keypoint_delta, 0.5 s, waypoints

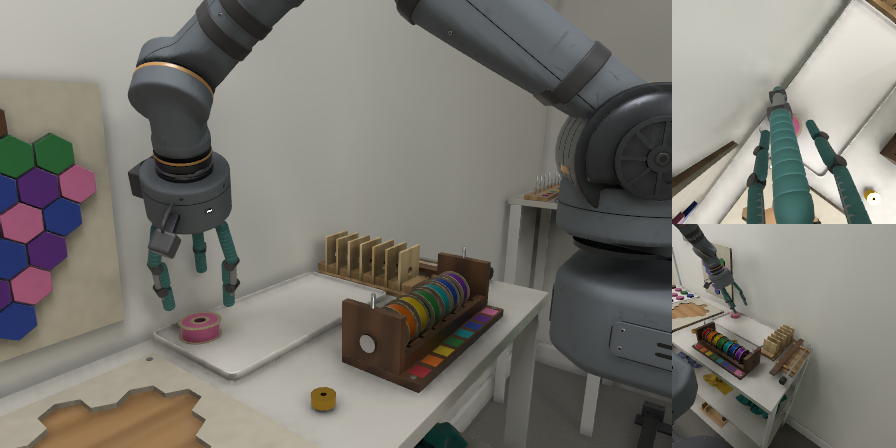R -191 240 626, -9 90 43, 76 -22 61, 76. Base. Camera 308, 0 23 97, 100 0 0

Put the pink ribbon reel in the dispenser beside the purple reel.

R499536500
